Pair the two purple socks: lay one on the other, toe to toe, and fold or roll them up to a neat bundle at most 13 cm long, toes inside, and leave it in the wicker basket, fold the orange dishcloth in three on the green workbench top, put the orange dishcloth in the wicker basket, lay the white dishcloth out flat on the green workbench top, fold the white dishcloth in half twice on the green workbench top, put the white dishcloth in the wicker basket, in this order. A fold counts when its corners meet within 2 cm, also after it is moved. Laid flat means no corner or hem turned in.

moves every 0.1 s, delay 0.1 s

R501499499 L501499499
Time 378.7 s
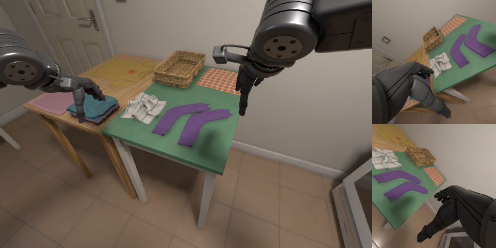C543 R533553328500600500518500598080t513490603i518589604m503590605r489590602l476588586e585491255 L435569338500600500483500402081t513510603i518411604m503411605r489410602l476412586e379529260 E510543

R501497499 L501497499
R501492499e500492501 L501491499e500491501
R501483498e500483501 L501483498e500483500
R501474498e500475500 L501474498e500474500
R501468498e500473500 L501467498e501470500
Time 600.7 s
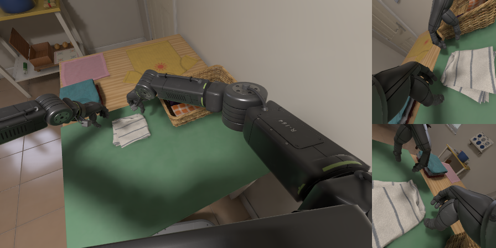C555 R450630358499600500420499559035t512515604i518563605m503563605r489564602l477566592e534570309 L418630343500600500470500405034t512484604i518437605m503438605r489437603l477436592e381556259 E492555

R470500488502497513500l500504500 L502507482497532500500
R469500488502497514500 L503507481497533500500
R470500488502498514500 L504507481497533499500
R471502488502498514500 L504509482497533499500
R474505489502498513500 L505510484497533499500e507511509
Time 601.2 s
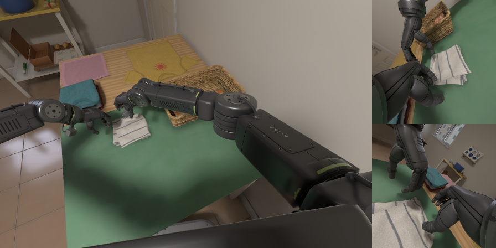C555 R437630354480598502419483556049t512508604i518570605m503570605r489571602l477573592e529575306 L419634335499600495432495427034t512484604i518437605m503438605r489437603l477436592e380558258 E492555

R477512489502498511500 L505514485496532500500
R480518489502498510500 L505517486496530500500
R485520491502499508500 L505518488496527500500
R490519492501500506500 L504515491497522500500
R495512495 L503510495
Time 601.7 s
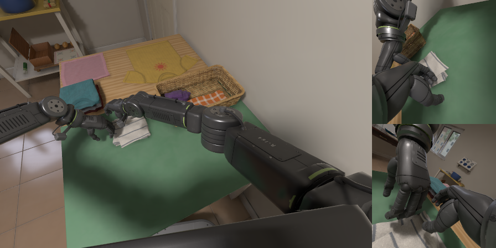C555 R426635350465594503421469553050t512508604i518570605m503570605r489571602l477573592e521581300 L420640329497599491407493465034t512484604i518437605m503438605r489437603l477436592e384563262 E492555

R499505496501500502500
L502501498500502501500
hold
hold
hold
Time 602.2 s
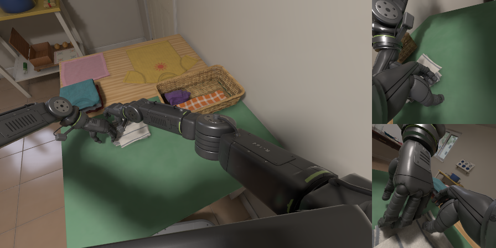C555 R424639349462592504422466553050t512508604i518570605m503570605r489571602l477573592e519583297 L421643328495599490403493476034t512484604i518437605m503438605r489437603l477436592e386565265 E492555

hold
R502502498 L501502500
R502505498 L501504500
R502508498 L501506499
R502508497 L501506499
R502506497
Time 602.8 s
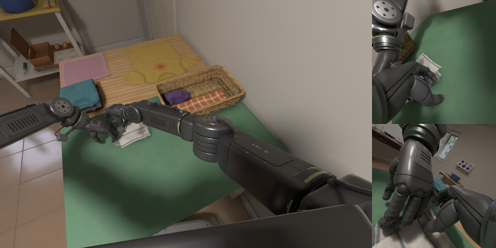C555 R424641349462592504422465552050t512508604i518570605m503570605r489571602l477573592e517584296 L421644328495599490403493476034t512484604i518437605m503438605r489437603l477436592e386565265 E492555

L501502499
R502499498
hold
hold
Lm500499500
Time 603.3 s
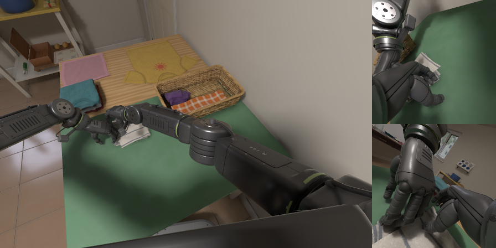C555 R424642349462592504422466553049t512508604i518570605m503570605r489571602l477573592e516584294 L421645328495599490403493476034t512484604i518437605m503438605r489437603l477436592e387566265 E492555

L501500499
R502499498 L501501499
R502500498 L501502499
hold
R502500498t500499501 L501501499500500500500
hold
Lm501499501
